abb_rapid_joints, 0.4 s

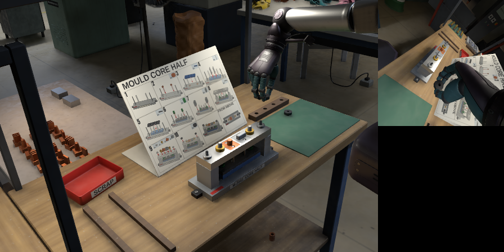R joints 38 91 75 47 -43 85 -104, 634 -63 166, 1 0 -100, -29 96 0, 21, tips 16 29 124, 24 66 125, 6 64 125, -10 41 57, -21 40 52. Torso joints 879. Base. Camera -212 664 702, 76 -41 -50, -50 -87 -6
MoveAbsJ [37.9,90.9,74.8,46.6,-43.4,85.4,-104.4], vmax, fine, tool0;
g_MoveTo 20.6;
Set_thumb [15.7,29.1,124.0];
Set_index [23.5,65.5,124.8];
Set_middle [6.3,64.0,124.5];
Set_ring [-10.1,41.3,57.1];
Set_little [-21.4,40.4,51.9];
Set_torso [878.9];
Set_base [0.0,0.0,0.0];

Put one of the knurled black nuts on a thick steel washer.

MoveAbsJ [30.7,89.9,73.4,54.5,-50.2,99.2,-127.6], vmax, fine, tool0;
g_MoveTo 6.1;
Set_thumb [17.7,52.0,116.0];
Set_index [21.9,53.8,121.0];
Set_middle [5.9,53.4,120.0];
Set_ring [-10.5,41.8,56.5];
Set_little [-21.6,41.9,50.6];
Set_torso [881.5];
Set_base [0.1,-0.2,0.0];
